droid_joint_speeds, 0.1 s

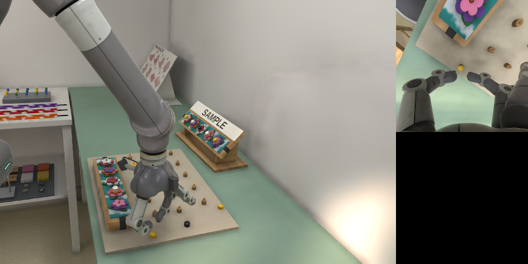R joints 5 26 2 119 -9 39 -65, 531 -19 49, 3 2 -100, 64 77 4, 20, tips 0 -23 158, 30 124 157, 0 20 160, -30 122 159. Torso joints 707. Base. Camera 512 -727 585, 14 92 -38, 99 -13 7

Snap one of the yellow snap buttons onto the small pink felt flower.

[0.00, 0.13, 0.00, 0.03, 0.05, -0.19, 0.05, 0.87, 0.000, 0.000, 0.000, 0.000, 0.000, 0.000, 0.000, 0.000, 0.000, 0.000, 0.000, 0.000, 0.001, 0.000, 0.000, 0.00]
